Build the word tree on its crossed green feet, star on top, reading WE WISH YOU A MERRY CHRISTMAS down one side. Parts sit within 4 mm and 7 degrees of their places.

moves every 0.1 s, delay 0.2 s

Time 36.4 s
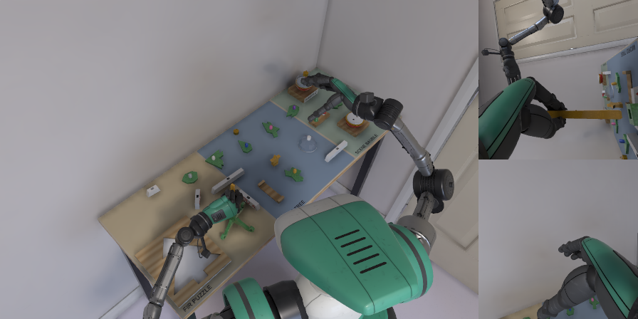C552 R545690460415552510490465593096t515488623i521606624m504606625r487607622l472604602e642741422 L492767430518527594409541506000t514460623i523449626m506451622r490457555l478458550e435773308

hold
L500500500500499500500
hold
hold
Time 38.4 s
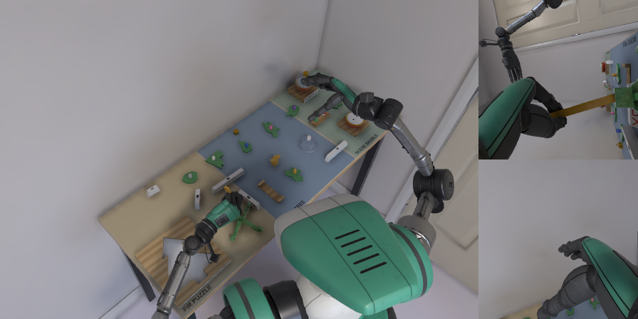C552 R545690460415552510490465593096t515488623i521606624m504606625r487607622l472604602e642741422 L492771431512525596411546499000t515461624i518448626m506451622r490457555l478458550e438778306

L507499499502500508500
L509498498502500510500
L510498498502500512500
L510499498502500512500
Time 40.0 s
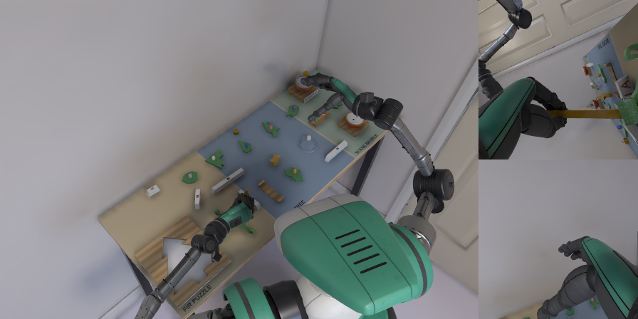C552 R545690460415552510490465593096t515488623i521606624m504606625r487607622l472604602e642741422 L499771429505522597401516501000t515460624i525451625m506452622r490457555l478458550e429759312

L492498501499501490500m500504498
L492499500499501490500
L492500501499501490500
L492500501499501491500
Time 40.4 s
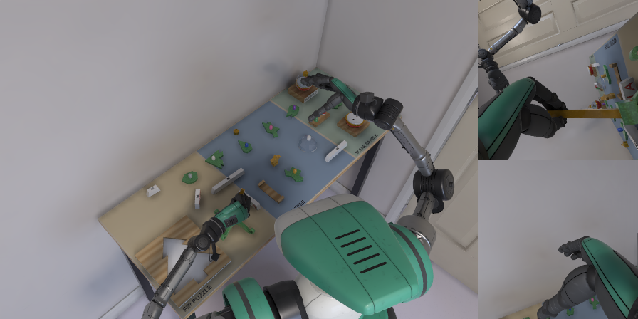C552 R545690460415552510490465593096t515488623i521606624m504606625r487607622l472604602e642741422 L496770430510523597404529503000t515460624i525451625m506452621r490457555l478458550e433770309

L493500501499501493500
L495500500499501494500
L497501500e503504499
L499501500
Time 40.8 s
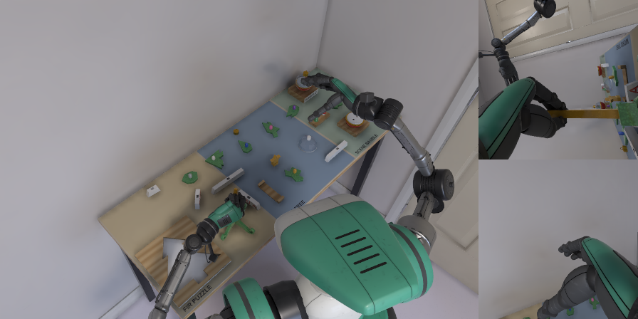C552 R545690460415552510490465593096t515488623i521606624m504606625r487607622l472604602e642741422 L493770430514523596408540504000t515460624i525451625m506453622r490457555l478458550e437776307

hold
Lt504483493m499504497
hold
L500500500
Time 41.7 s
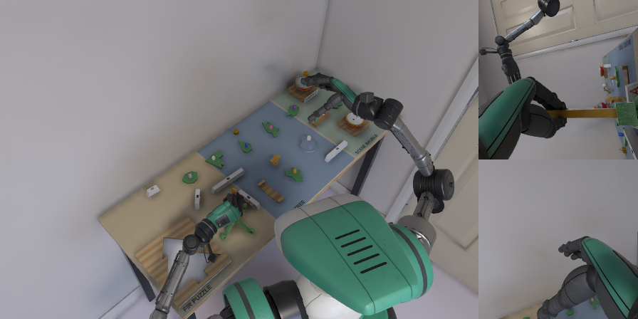C552 R545690460415552510490465593096t515488623i521606624m504606625r487607622l472604602e642741422 L493771430515522596409542504000t516459624i525451625m505453621r490457555l478458550e438778306

L500503500
L500503500
L500502500
L500502500
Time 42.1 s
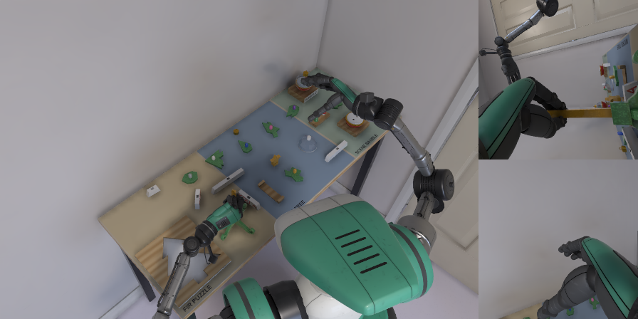C552 R545690460415552510490465593096t515488623i521606624m504606625r487607622l472604602e642741422 L493773430514522597409542504000t516459624i525451625m505453621r490457555l478458550e439779306

hold
Lt504484494m500505497
hold
hold
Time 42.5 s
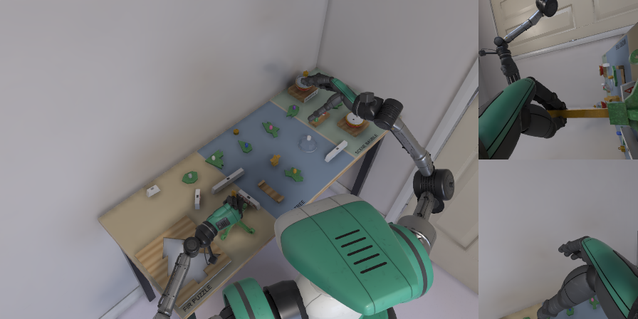C552 R545690460415552510490465593096t515488623i521606624m504606625r487607622l472604602e642741422 L493774430514522597409542504000t515459623i525451625m505453621r490457555l478458550e439779306

hold
hold
hold
Rr500499500
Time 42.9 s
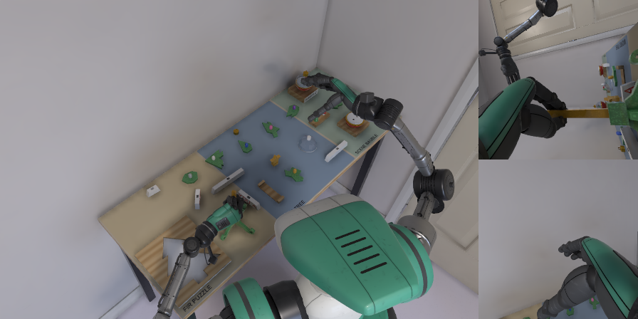C552 R545690460415552510490465593096t515488623i521606624m504606625r487607622l472604602e642741422 L493774430514522597409542504000t516460624i525451625m506453621r490457555l478458550e439779306

Ri501500500m501500500r500482501l500495503
Ri502500500r501452490l503467506
Ri502500500m502500500r502438461l507440489
Rr502458450l507444460
Rr501484463l502472455
Rr501498482l500497472
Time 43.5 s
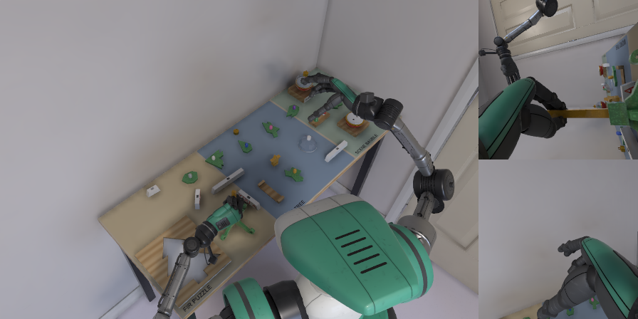C552 R545690460415552510490465593096t515488623i523605624m506606625r489546596l477553601e642741422 L493774430514522597409542504000t516460624i525451625m506453621r490457555l478458550e439779306

Rl500501493
Rr500500495l501500496 Lt504487495i496510496m499504497
Lt501495499i498504499m500502499
Rl501500498 L500500499499501500500t500501500i499500500m500499500
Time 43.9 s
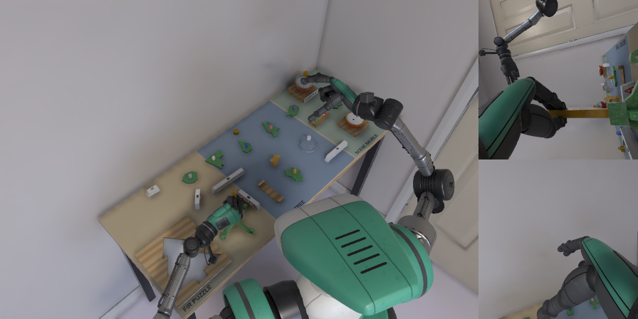C552 R545690460415552510490465593096t515488623i523606624m506606625r490540568l478539563e642741422 L493774430514522597409542504000t516460624i525451625m506453621r490457555l478458550e439779306

Rl500500499 Lt500501500i499500499
L500500500t501500499i501497500m500498500
Lt502499499i500500498m500497500
Lt502502499i501495499m501494501r500501501l500500501
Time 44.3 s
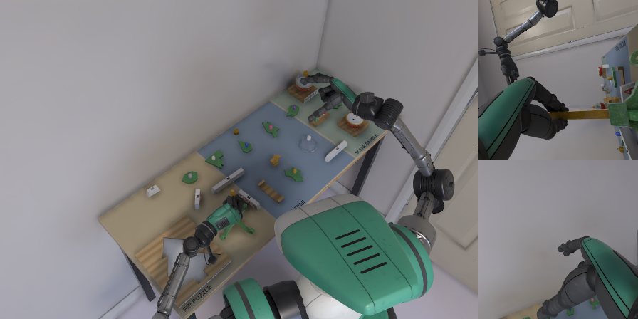C552 R545690460415552510490465593096t515488623i523606624m506606625r490540566l479539560e642741422 L493774430515523596409542504000t514465625i525450626m506452621r490457555l478458550e439779306

L501499500499500500500t501511500i500485499m501486503r500502504l500502504
Lt500516501i500477501m500482504r500504505l501502506
Lt499514501i500484501m500482503r500502506l501501503
L501499500t499507500i498490500m500488501l501502503
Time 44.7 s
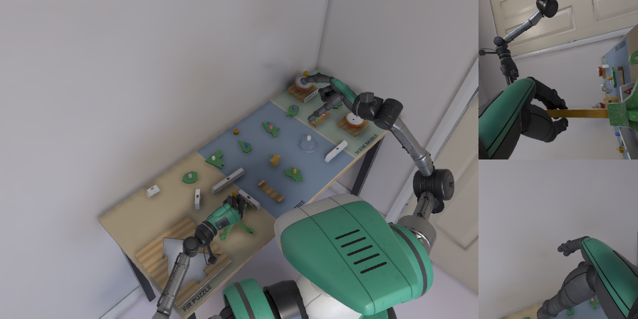C552 R545690460415552510490465593096t515488623i523606624m506606625r490540566l478539560e642741422 L493774430515524596409542504015t516470624i526440625m507441623r490458558l478459553e438778306

Lt500503500r500500502l501501503
L501499499t500501500i499498500m500498500r500500502l501501503
L501499499r500500502
Lr500500502l500500502
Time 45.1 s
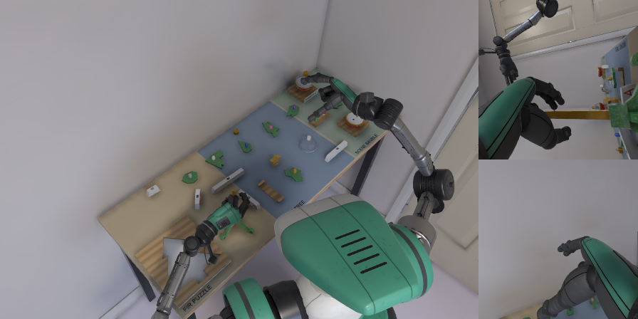C552 R545690460415552510490465593096t515488623i523606624m506606625r490540566l478539560e642741422 L493774430515524596409542504039t515480624i524426625m507426625r490460563l479461558e438778306

L500498495501500500500r500500502
L498497488502500500500
L497494477501500499500
L494490469498500499500e506491467
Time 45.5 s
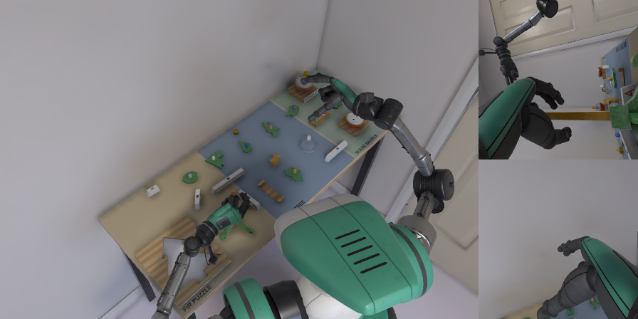C552 R545690460415552510490465593096t515488623i523606624m506606625r490540566l478539560e642741422 L493773428515523596409542504040t515481624i524426625m507426625r490460566l479461560e439778304

L491485474492500496500
L489481484486501493500e489472487
L488479491483501491500e486468495
L487481493482500492500e488471495
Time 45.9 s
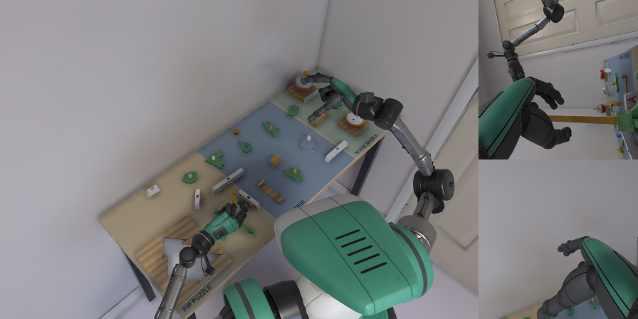C552 R545690459415552510490465593096t515488623i523606624m506606625r490540566l478539560e642741422 L490768418516529594411546501040t515481624i524426625m507426625r490460566l479461560e438770293

L488481492483499492500
L489482492483498492500
L489483492482497492500
L488484492482496492500
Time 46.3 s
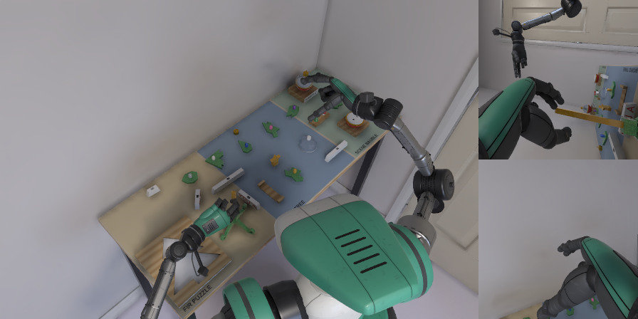C552 R545690460415552510490465593096t515488623i523606624m506606625r490540566l478539560e642741422 L485761414521550584417555488040t515481624i524426625m507426625r490460566l479461560e434758292

L487485492482495493500
L487486493483495493500
L487487493483493493500
L487487493483492493500
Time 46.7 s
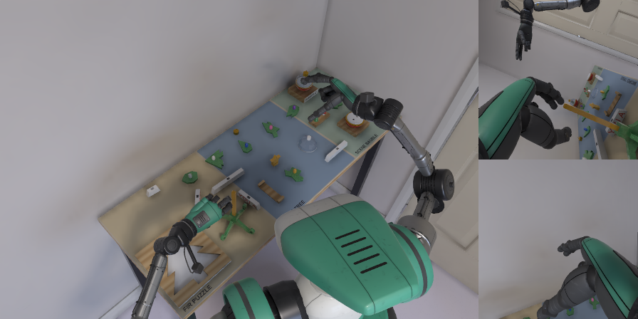C552 R545690460415552510490465593096t515488623i523606624m506606625r490540566l478539560e642741422 L480756410522568570424557468040t515481624i524426625m507426625r490460566l479461560e433752291

L488487493483492493500
L488489494485491493500
L492493496490494496500
L497497498
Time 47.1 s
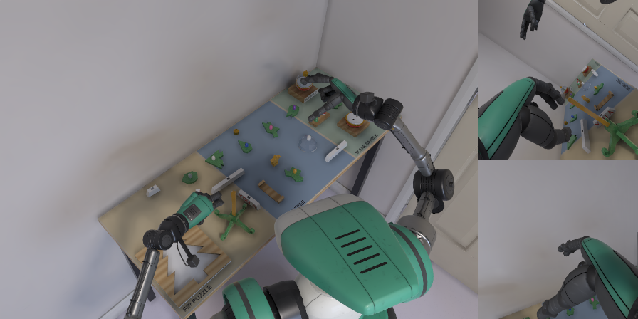C552 R545690460415552510490465593096t515488623i523606624m506606625r490540566l478539560e642741422 L475751406523581554435554447040t515481624i524426625m507426625r490460566l479461560e432749291

hold
hold
L495496498494495497500
L489492496488490494500
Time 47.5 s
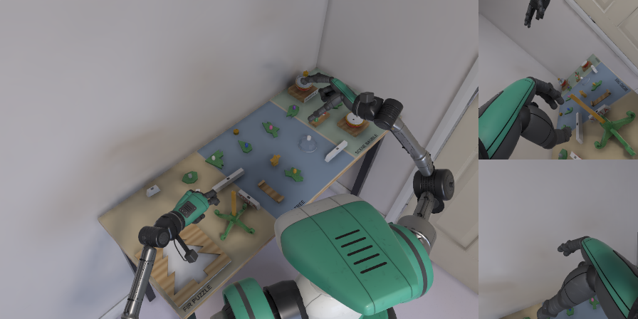C552 R545690460415552510490465593096t515488623i523606624m506606625r490540566l478539560e642741422 L473750405523584550438552441040t515481624i524426625m507426625r490460566l479461560e432749291

L486490495486488494500
L486491495487488494500
L486492495487487494500
L486492496488486494500
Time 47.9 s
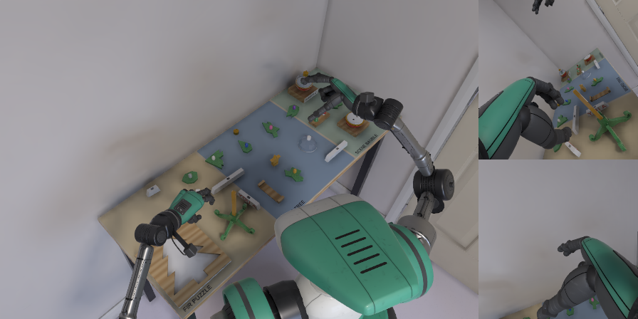C552 R545690460415552510490465593096t515488623i523606624m506606625r490540566l478539560e642741422 L469747403523589539451545426040t515481624i524426625m507426625r490460566l479461560e432747292

L486492497489485494500
L486493497489485493500
L486494497490484493500
L486495498491484494500
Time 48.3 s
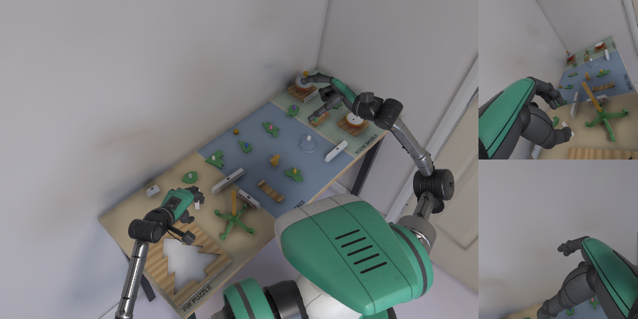C552 R545690460415552510490465593096t515488623i523606624m506606625r490540566l478539560e642741422 L463744401525593529472535411040t515481624i524426625m507426625r490460566l479461560e431745293

L486495498492484494500
L486495498492483494500
L486495499493482494500
L486496499495482494500
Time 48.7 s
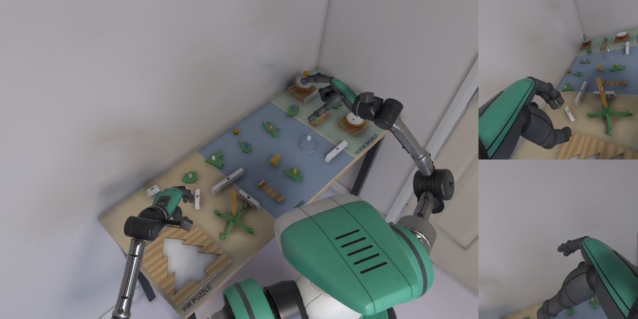C552 R545690460415552510490465593096t515488623i523606624m506606625r490540566l478539560e642741422 L457742400528593523498524403040t515481624i524426625m507426625r490460566l479461560e431744293

L486496500496482494500
L486497500496482494500
L486497500497482494500
L486497500498482494500
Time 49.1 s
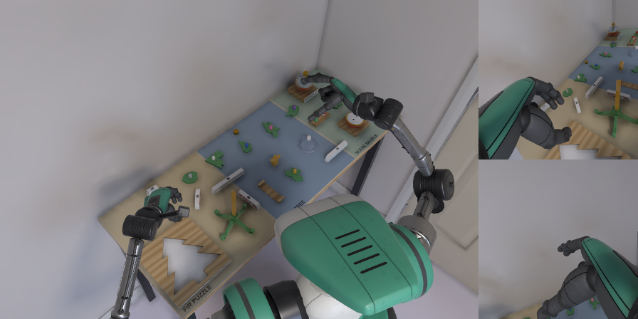C552 R545690460415552510490465593096t515488623i523606624m506606625r490540566l478539560e642741422 L451740400530592523525516405040t515481624i524426625m507426625r490460566l479461560e431743293

L485498500499482494500
L485498500500482494500e501499497
L486499500501482493500e501499496
L486499500502482493500
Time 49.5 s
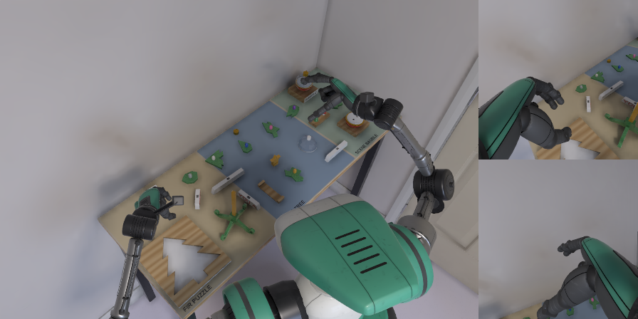C552 R545690460415552510490465593096t515488623i523606624m506606625r490540566l478539560e642741422 L444739400532590530551510415040t515481624i524426625m507426625r490460566l479461560e431743293

L486500500502481494500
L486498501503481495500
L487499500504482494500
L487500500505483494500
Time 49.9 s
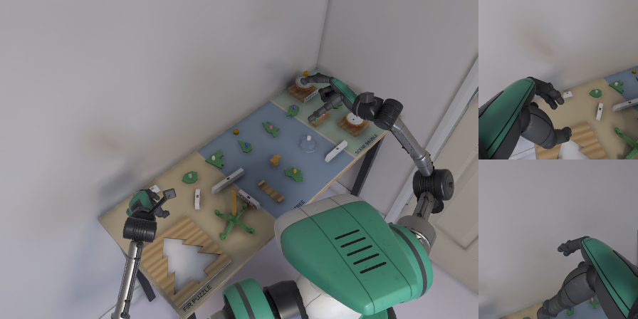C552 R545690460415552510490465593096t515488623i523606624m506606625r490540566l478539560e642741422 L438739401530586541573506432040t515481624i524426625m507426625r490460566l479461560e431744292

L486500499506483494500
L486501499507483494500
L487502499507483494500
L488503499507483494500
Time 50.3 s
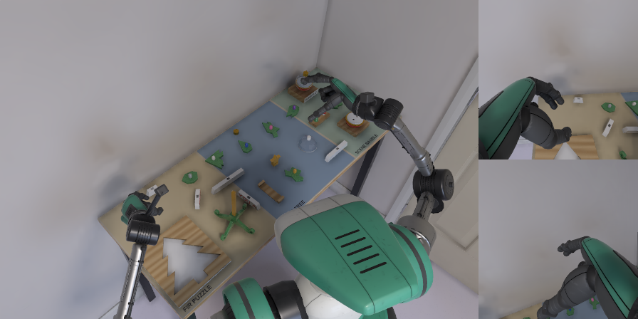C552 R545690460415552510490465593096t515488623i523606624m506606625r490540566l478539560e642741422 L432739401526580555588504453040t515481624i524426625m507426625r490460566l479461560e432746290

L490503499506486495500
L492502499505490497500
hold
hold
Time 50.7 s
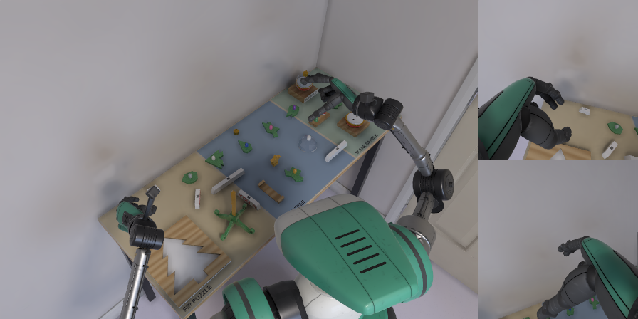C552 R545690460415552510490465593096t515488623i523606624m506606625r490540566l478539560e642741422 L427739401518572567597500474040t515481624i524426625m507426625r490460566l479461560e433748289

L500500500500500500500
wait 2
B501495506
B503486517
B506475529
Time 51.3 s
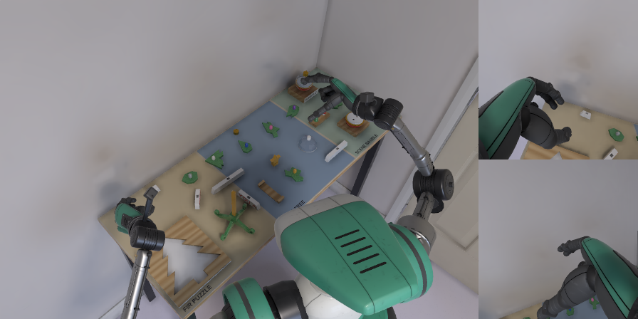C552 R545690460415552510490465593096t515488623i523606624m506606625r490540566l478539560e642741423 L426740401516571569597500477040t515481624i524426625m507426625r490460566l479461560e434748288

L504498502 B508465540
B511457551
B513450560
B515444568
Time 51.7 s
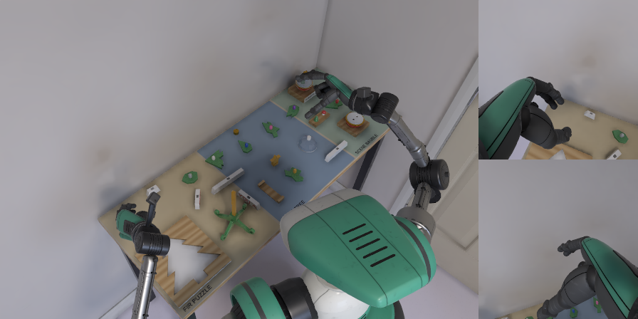C552 R542690464415552502481465592096t515488623i523606624m506606625r490540566l478539560e642741440 L429740395510571570599500486040t515481624i524426625m507426625r490460566l479461560e450748283

B517438574
B518435578
B519433579
B519433580
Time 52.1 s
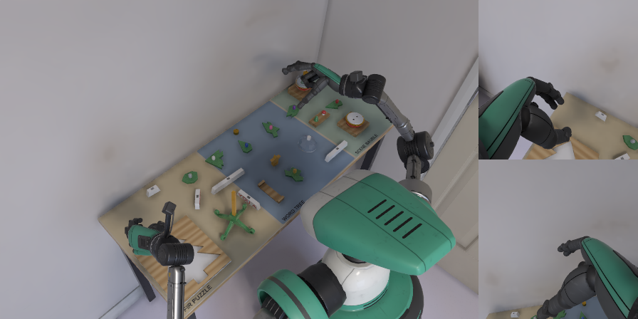C552 R533690474416552485463465586096t515488623i523606624m506606625r490540566l478539560e636741472 L437739383496571571600500506040t515481624i524426625m507426625r490460566l479461560e481748278

B518435579
B517438575
B516442569
B514448562
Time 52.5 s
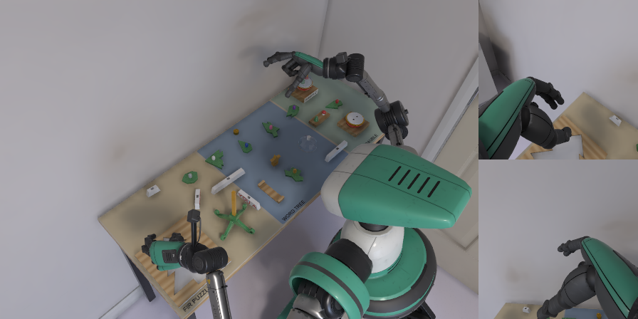C552 R522690484422552465444465575096t515488623i523606624m506606625r490540566l478539560e622741504 L449739373479571567596500529040t515481624i524426625m507426625r490460566l479461560e516748280

B511455554
B509464544
B506473533
B504483520
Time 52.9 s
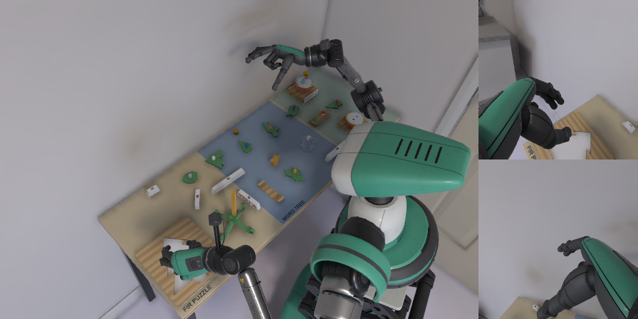C552 R511690489429552452432465564096t515488623i523606624m506606625r490540566l478539560e608741525 L459739368468571563589500545040t515481624i524426625m507426625r490460566l479461560e539748287

B501493509
hold
hold
hold
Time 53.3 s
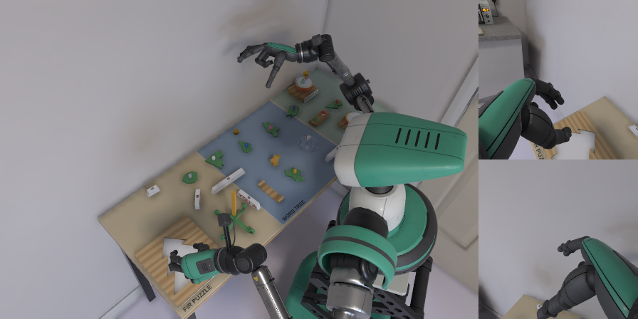C552 R508690490432552448428465560096t515488623i523606624m506606625r490540566l478539560e604741529 L462739366465571561587500550040t515481624i524426625m507426625r490460566l479461560e545748288

hold
hold
R498494499500502496500t500505501i500491501m500494500
R496491496500504491500t500511501i500486501m500489500
